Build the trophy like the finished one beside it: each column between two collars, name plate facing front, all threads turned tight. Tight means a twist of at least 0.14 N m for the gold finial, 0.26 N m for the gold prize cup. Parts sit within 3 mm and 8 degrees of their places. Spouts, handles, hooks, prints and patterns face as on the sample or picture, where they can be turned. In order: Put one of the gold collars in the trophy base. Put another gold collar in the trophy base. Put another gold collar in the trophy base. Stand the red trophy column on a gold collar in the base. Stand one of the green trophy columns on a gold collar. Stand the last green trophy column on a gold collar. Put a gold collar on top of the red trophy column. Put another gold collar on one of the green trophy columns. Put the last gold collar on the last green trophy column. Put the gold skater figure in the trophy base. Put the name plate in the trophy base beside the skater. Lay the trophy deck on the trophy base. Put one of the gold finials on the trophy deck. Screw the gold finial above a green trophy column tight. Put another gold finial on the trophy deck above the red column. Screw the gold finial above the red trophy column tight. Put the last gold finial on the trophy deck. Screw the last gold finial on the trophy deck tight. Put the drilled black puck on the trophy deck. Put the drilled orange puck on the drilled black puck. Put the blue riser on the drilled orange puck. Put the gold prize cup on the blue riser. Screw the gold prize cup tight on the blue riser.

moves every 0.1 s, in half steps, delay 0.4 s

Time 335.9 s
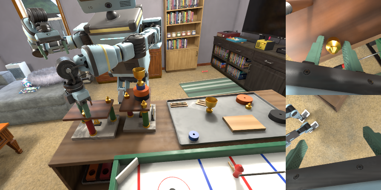C532 R371545448519596482435499424110e311539495 L427593366500600500583500445037e487536415

L500502500500394500500e500496500
L502502498500394500500
L500502500500396500500
L502502498500414500500
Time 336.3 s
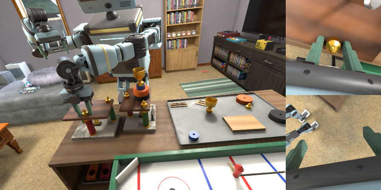C532 R370545448519596482435499424110e311539495 L427593365500600500598500520037e487536415

L500502500500440500500
L502502500500468500500
L500502502500488500500
hold
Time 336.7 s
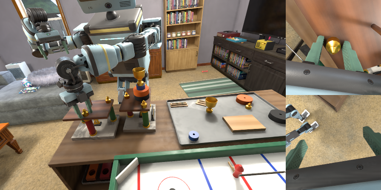C532 R370545448519596482435499424110e311539495 L427593366500600500557500582037e487535415

L498500502500500500487
hold
L498500500500502500500
hold
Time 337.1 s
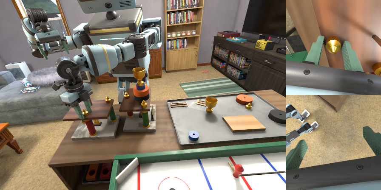C532 R371545448519596482435499424110e311539495 L427593365500600500539500592037e487536415

L500502500500504500500
L500502500500522500500
L500502500500544500500
L500502500500572500500e500496500
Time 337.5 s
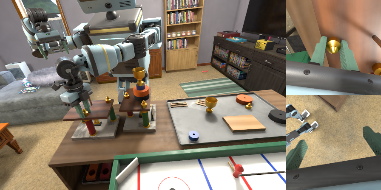C532 R371545448519596482435499424110e311539495 L427593365500600500539500592026e487536415

L500502500500592500500
L500502500500602500500
L500502500500604500500
L500500500500604500500
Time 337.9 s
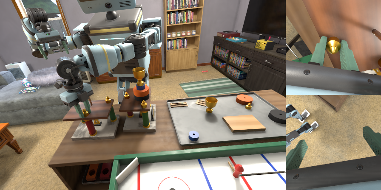C532 R371545448519596482435499424110e311539495 L427593365500600500558500581026e487536415

L500500500500604500497e498496500
L500500498500604500500
L500500498500604500500
L500500500500604500500
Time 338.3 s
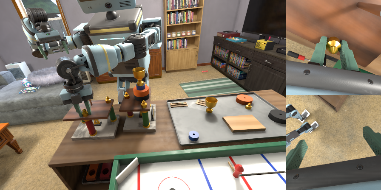C532 R371545448519596482435499424110e311539495 L427593366500600500598500520026e487536415

L500500500500606500500e500496500
L500500500500606500500
L500500500500606500500
L500500500500604500500
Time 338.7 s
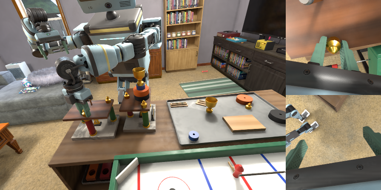C532 R370545448519596482435499424110e311539495 L427593365500600500585500447027e486536415

L500500500500606500500
L500500500500606500500e500496500
L502500500500606500500
L502500500500606500500
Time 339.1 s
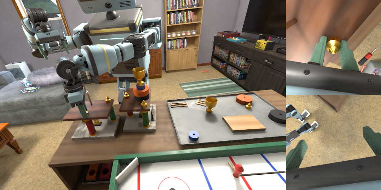C532 R370545448519596482435499424110e311539495 L427593365500600500525500403027e486536415

L500500500500604500500
L500502500500604500500e500496500
L500502500500606500500
L500500500500606500500
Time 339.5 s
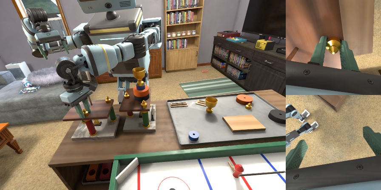C532 R370545448519596482435499424110e311539495 L427593365500600500451500413027e487536415

L500500502500602500500
L500500500500584500500
L500500500500562500500
L500500500500534500500
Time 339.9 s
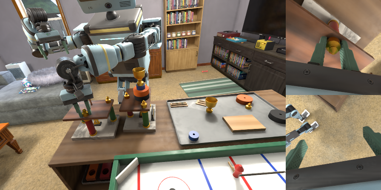C532 R370545448519596482435499424110e311539495 L427593365500600500404500471027e487535415

L500500500500514500500
hold
hold
L500500500500502500494
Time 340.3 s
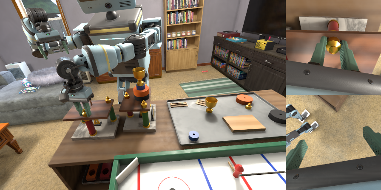C532 R370545448519596482435499424110e311539495 L427593365500600500403500524026e487536415

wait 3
L500500500500504500500
L500500500500512500500
L500500500500518500500
L500500502500520500500
L500500502500516500500
hold
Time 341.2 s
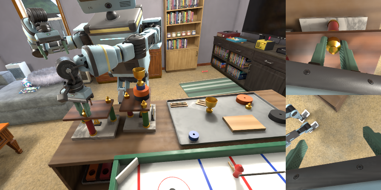C532 R370545448519596482435499424110e311539495 L427593365500600500404500527026e487536415

hold
L500500500500504500511
hold
hold
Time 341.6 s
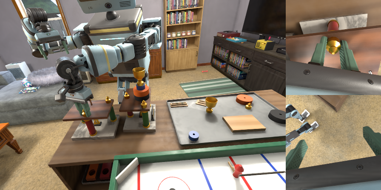C532 R371545448519596482435499424110e311539495 L427593365500600500407500536026e487536415

hold
L500498500
L502480500500492500500e500482498
L504458500500484500500
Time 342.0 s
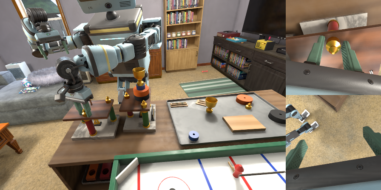C532 R370545448519596482435499424110e311539495 L427593365500600500407500538037e487536415

L518440500500476500500
L534434499500468500500
L558436497500464500500
L576448499502464500500
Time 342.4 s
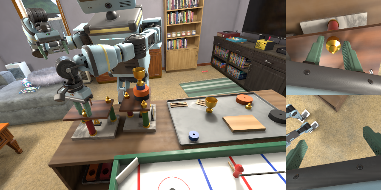C532 R370545448519596482435499424110e311539495 L427591366500600500407500536037e487535415

L590458500502462500500e591476488
L594466502500462500504e597474495
L594472502500464500500
L594478504502464500500
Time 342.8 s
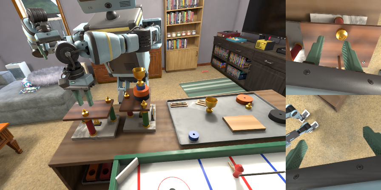C532 R370545448519596482435499424110e311539495 L434578365500600499401500515037e496528412

L596484505502464500500
L596490507500464498500
L596496509500462498500
L595500511500462500500e582498523
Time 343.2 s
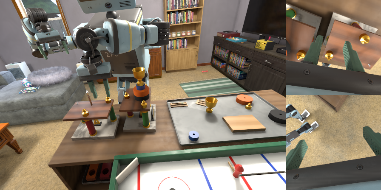C532 R371545448519596482435499424110e311539495 L454570366500600499401499488041e516524411

L595506513502464500500e580500527
L595512513502464500500e578506531
L595520515500464500500
L595522517500464500500
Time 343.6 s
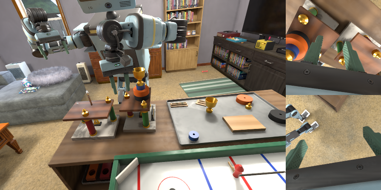C532 R371545448519596482435499424110e311539495 L475567367500600499408500461041e535524414

L595528519502464500500
L597532519500464500500
L597532519500462498500
L595534521502462498500e558508551
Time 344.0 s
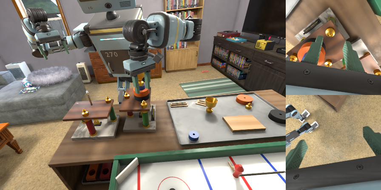C532 R370545448519596482435499424110e311539495 L495570370499600500422499437041e553525421

L595532519500464500500
L597532519500464500500
L597536521500464500500
L597532519500464500500
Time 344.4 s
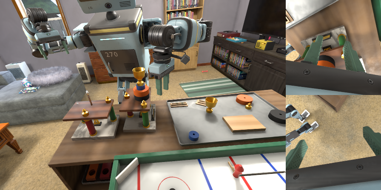C532 R371545448519596482435499424110e311539495 L516576374500600500442500418041e568529431

L597532519500464500500
L597532519500462500500
L595534521500462500500
L595532521500464500500
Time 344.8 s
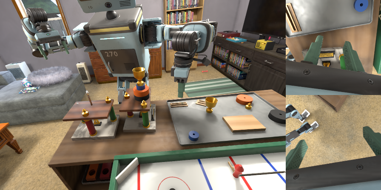C532 R371545448519596482435499424110e311539496 L537584378500600500467500406041e579532443

L597532519500464498500
L597532519500464498500
L595534519500462500500
L595534519500462500500
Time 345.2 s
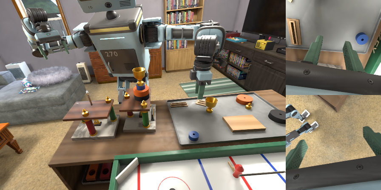C532 R371545448519596482435499424110e311539496 L558591383499600500494500400041e586534455

L597532521500464500500
L597532519500464500500
L597532519500464500500
L595534519500464500500
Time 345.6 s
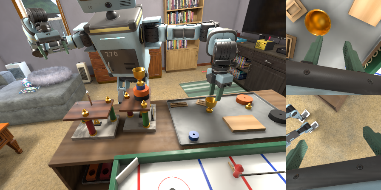C532 R370545448519596482435499424110e311539496 L578598387500600500522500402041e590535463

L597534519500464498500
L595532519500464498500
L587530518500466500500
L579526517500468500500
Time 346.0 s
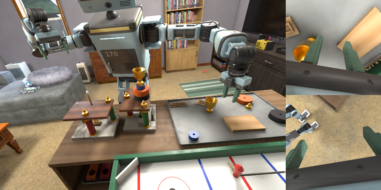C532 R370545448519596482435499424110e311539496 L599605391499600500547500412041e592535466

L565522514500474498500
L549516508498482498500
L528510504498490500500
L510502501500496500500
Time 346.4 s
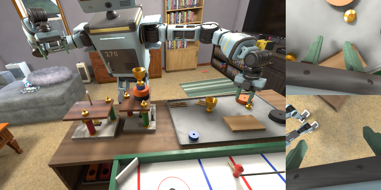C532 R371545448519596482435499424110e311539496 L619612395500600500569500428041e591537464

hold
hold
L500520502
L500540502
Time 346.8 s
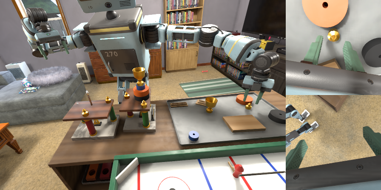C532 R371545448519596482435499424110e311539495 L630615398500600499579500438041e589540460

L500546500
L498540498
L500526500
L500510500
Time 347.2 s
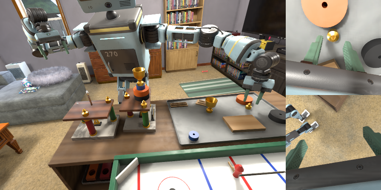C532 R370545448519596482435499424110e311539495 L630617398500600499579500439041e588540459

hold
hold
L500500500500500500483
hold
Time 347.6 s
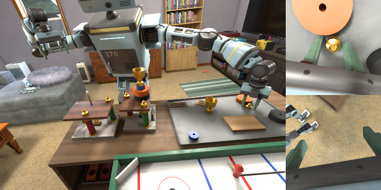C532 R371545448519596482435499424110e311539495 L630625398500600500579500439041e586544456

L500502500
hold
hold
hold
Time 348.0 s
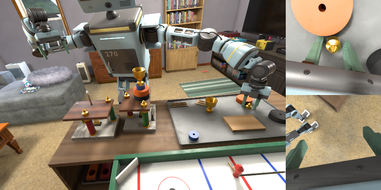C532 R370545448519596482435499424110e311539495 L630625398500600500579500439031e586544456

L494482499500498500500
L482462496500496500500
L455454490500488500500
L427456483500482500500
L412456478500478500500
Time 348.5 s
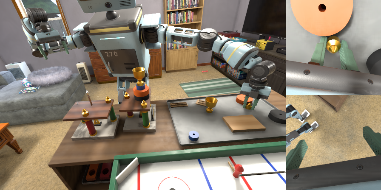C532 R370545448519596482435499424110e311539495 L630625398500600500579500439026e586544455

L404456477500476500500
L400458477500476500500
L402458477502474500500
L402458477502474502500
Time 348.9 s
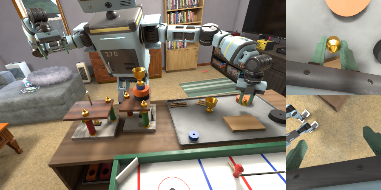C532 R371545448519596482435499424110e311539495 L619616395500600499585499447026e590539462

L400458475500474502500
L402458477500476500500
L402458477500476500500
L402458477500474502500
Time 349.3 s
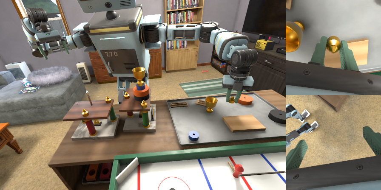C532 R371545448519596482435499424110e311539495 L598606390501600500593499463026e591536465

L402458477502474502500e482496458
L402458477502476500500e478492456
L402456477500476500500
L402458477500474500500
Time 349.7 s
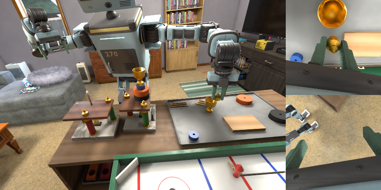C532 R370545448519596482435499424110e311539495 L576597385501600500598499481026e590536461

L402458477500474502500
L400458477500476502500
L400458477500476500500
L399460479500474500500e451486441
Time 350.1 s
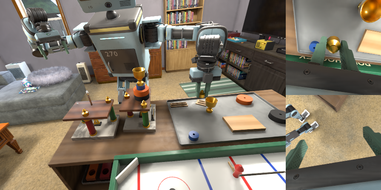C532 R370545448519596482435499424110e311539496 L555588380500600500600500499026e585535452

L399462481500474500500e449482445
L399464483500474500500
L397466487500474502500
L396472491500474502500
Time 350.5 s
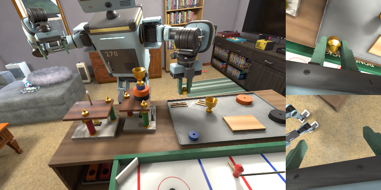C532 R371545448519596482435499424110e311539496 L533579375500600500598500518026e577534440

L394472495500474500500
L394474497500474500500
L394478498500474500500e425482461
L391484502500474500500e423482465
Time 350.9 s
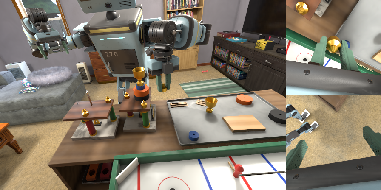C532 R370545448519596482435499424110e311539495 L511572371500600500593500537026e565531429

L391486506500472500500e420484469
L393490510500472500500
L392488512498474502500
L392496516498474502500
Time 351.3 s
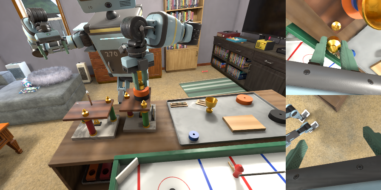C532 R371545448519596482435499424110e311539495 L488566371500600500584500554026e549528419

L392498520500474500500
L394502523500474500500e412490492
L393504525500474500500e412490498
L395506529500474500500e411494502
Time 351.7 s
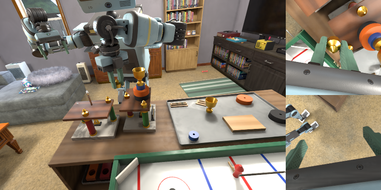C532 R370545448519596482435499424110e311539495 L465564373500600500571500570026e531526413

L397510531500476502500
L397510531498476502500
L397514533498476500500
L401526533500476500500
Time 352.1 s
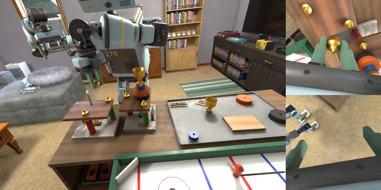C532 R370545448519596482435499424110e311538496 L442565378500600500556500583026e512524411

L409540530500478500500
L436562522500484502500e444524517
L465578513500492502500
L490570503
